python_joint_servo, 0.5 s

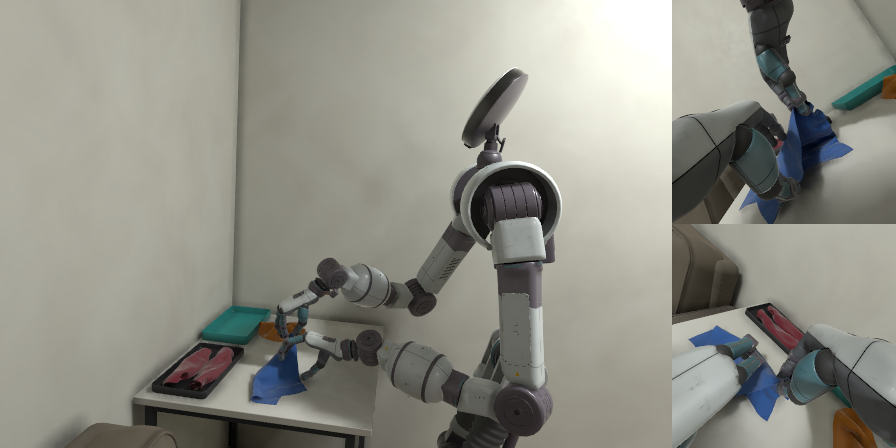R joints 32 19 -40 111 10 -77 29, 620 10 112, 6 2 -100, 95 30 7, 0, tips 20 49 152, 28 65 155, 6 64 154. L joints -1 13 -26 112 -53 -35 61, 581 82 57, 66 2 -75, -75 -2 -66, 72, tips 21 -12 153, 30 -105 155, 6 -104 155. Torso joints 553. Base. Camera 266 1400 704, 16 -98 -14, -98 -17 6
right.servo_j([0.551, 0.339, -0.706, 1.931, 0.177, -1.337, 0.507])
right.gripper.move(0.000)
right.move_thumb(0.020, 0.049, 0.152)
right.move_index(0.028, 0.065, 0.155)
right.move_middle(0.006, 0.064, 0.154)
left.servo_j([-0.016, 0.230, -0.448, 1.951, -0.923, -0.606, 1.068])
left.gripper.move(0.072)
left.move_thumb(0.021, -0.012, 0.153)
left.move_index(0.030, -0.105, 0.155)
left.move_middle(0.006, -0.104, 0.155)
torso.move(0.553)
base.move(0.000, 0.000, 0.000)

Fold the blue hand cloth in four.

right.move_thumb(0.024, 0.070, 0.144)
right.move_index(0.029, 0.049, 0.148)
right.move_middle(0.006, 0.057, 0.151)
left.servo_j([0.029, 0.423, -0.511, 2.038, -0.626, -0.626, 0.953])
left.gripper.move(0.061)
left.move_thumb(0.021, -0.019, 0.153)
left.move_index(0.030, -0.098, 0.155)
left.move_middle(0.006, -0.098, 0.155)
